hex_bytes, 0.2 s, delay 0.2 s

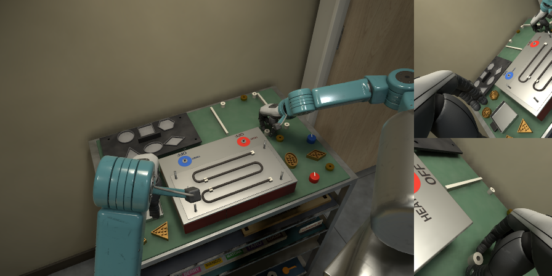R 184 836 808, 0 100 0, -54 0 84, 12, tips 15 28 124, 16 65 126, 6 43 74. L -120 542 354, 0 100 1, 18 1 -98, 59, tips 15 -10 124, 21 -84 126, 4 -84 125. Base. Camera 1683, -2 73 68, 100 3 0

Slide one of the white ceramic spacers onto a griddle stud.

8027FF811800800800FB280180F8008077E780180080080080080080080080080060C800800800800800800800800800800800800
